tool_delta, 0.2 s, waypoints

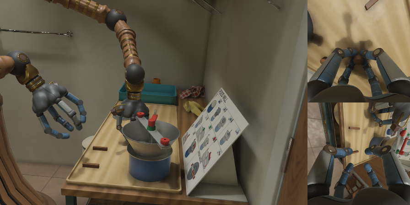R -265 391 870, 62 78 5, 58 -41 -71, 60, tips 0 -39 179, 39 0 179, 0 40 179, -40 0 179. L -63 505 1045, 0 100 0, -100 0 -8, 16, tips 0 17 178, 19 0 178, 1 -19 178, -18 0 178. Base. Camera 1337, 2 31 95, 100 -6 0

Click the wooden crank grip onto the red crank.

R500500500500500500499t500500500i500500500m500500500r500500500 L500500494500500500485t500493496i491500495m500510494r510500495 B500500500
